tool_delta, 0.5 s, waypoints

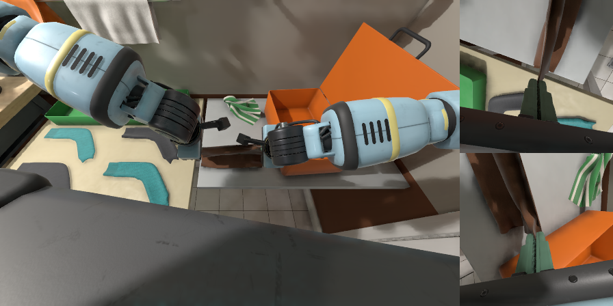R 115 419 294, 0 83 56, -2 -56 83, 3. L -97 388 274, -1 93 36, 1 36 -93, 2. Base. Head 9 57. Camera 1309, 0 84 54, 100 0 0

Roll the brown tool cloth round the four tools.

R499456498481500500497 L501554517492500500498 E500500
